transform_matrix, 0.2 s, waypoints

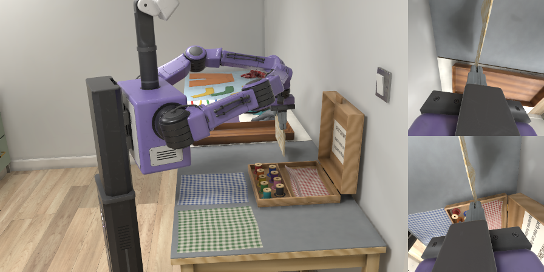R 582 40 165, 4 -2 -100, 94 -35 5, 2. L 647 218 163, 4 -2 -100, -94 35 -4, 2. Base. Camera -271 -1486 762, 30 89 -34, 94 -34 -5
right matrix: 0.346 0.937 0.043 0.582 0.938 -0.345 -0.019 0.040 -0.003 0.047 -0.999 0.165; gripper: 0.002
left matrix: -0.350 -0.936 0.039 0.647 -0.937 0.350 -0.017 0.218 0.003 -0.042 -0.999 0.163; gripper: 0.002
base: 0.000 0.000 0.000

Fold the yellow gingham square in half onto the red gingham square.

right matrix: 0.346 0.937 0.043 0.582 0.938 -0.345 -0.020 0.040 -0.004 0.047 -0.999 0.164; gripper: 0.003
left matrix: -0.350 -0.936 0.039 0.647 -0.937 0.350 -0.017 0.218 0.002 -0.043 -0.999 0.163; gripper: 0.003
